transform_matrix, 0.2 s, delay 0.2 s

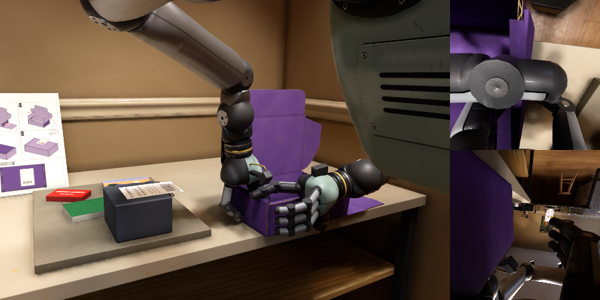R 442 -9 78, 5 98 -17, -99 2 -16, 81, tips 0 -50 145, 23 49 146, 0 49 147, -23 49 146. L 551 -12 17, 5 -14 -99, -11 98 -15, 9, tips 0 12 142, 23 -13 144, 0 -14 145, -23 -14 145. Base. Camera -108 340 321, 89 -41 -20, -41 -91 2
right matrix: 0.152 -0.987 0.051 0.442 -0.177 0.023 0.984 -0.009 -0.972 -0.158 -0.171 0.078; gripper: 0.081; thumb: 0.000 -0.050 0.145; index: 0.023 0.049 0.146; middle: 0.000 0.049 0.147; ring: -0.023 0.049 0.146
left matrix: -0.992 -0.113 0.048 0.551 -0.119 0.982 -0.145 -0.012 -0.030 -0.149 -0.988 0.017; gripper: 0.009; thumb: 0.000 0.012 0.142; index: 0.023 -0.013 0.144; middle: 0.000 -0.014 0.145; ring: -0.023 -0.014 0.145
base: 0.000 0.000 0.000

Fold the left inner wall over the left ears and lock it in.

right matrix: 0.156 -0.988 -0.010 0.443 -0.162 -0.036 0.986 -0.013 -0.974 -0.152 -0.166 0.077; gripper: 0.082; thumb: 0.000 -0.052 0.145
left matrix: -0.992 -0.113 0.057 0.552 -0.119 0.984 -0.132 -0.011 -0.041 -0.138 -0.990 0.003; thumb: 0.000 0.009 0.141; index: 0.023 -0.016 0.147; middle: 0.000 -0.017 0.147; ring: -0.023 -0.015 0.145
